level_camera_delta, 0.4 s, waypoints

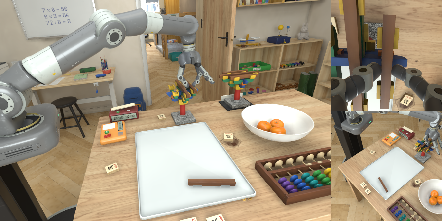R 108 345 981, 4 100 3, 98 -5 19, 14, tips 0 -20 175, 30 105 172, 0 17 178, -30 108 170. Base. Camera 552, -3 45 89, 100 7 0

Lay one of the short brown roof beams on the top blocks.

R500498500500500500504t500497500i500508495m500503499r500507495 B500500500
